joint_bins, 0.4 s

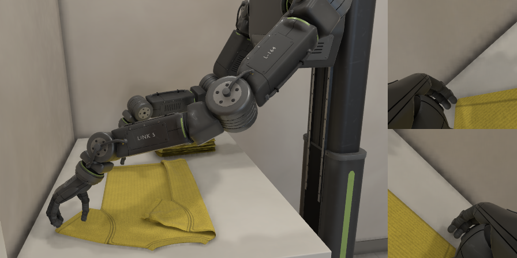R joints 22 14 -29 76 6 -55 28, 579 -154 33, 0 0 -100, 100 1 0, 40, tips 12 13 105, 18 66 105, 3 66 105, -10 66 102, -23 68 92. L joints 43 18 -49 47 26 -41 30, 657 196 33, 0 -1 -100, -100 -1 0, 40, tips 12 -13 105, 18 -66 105, 3 -66 105, -10 -66 102, -23 -68 92. Torso joints 830. Base. Camera 482 984 464, -15 -95 -28, -99 16 -2

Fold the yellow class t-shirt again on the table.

127 128 128 128 127 129 129 126 128 128 128 128 128 128 128 128 128 128 128 128 128 128 128 129 126 128 123 128 131 127 126 128 128 128 128 128 128 128 128 128 128 128 128 128 128 128 128 128 128 128
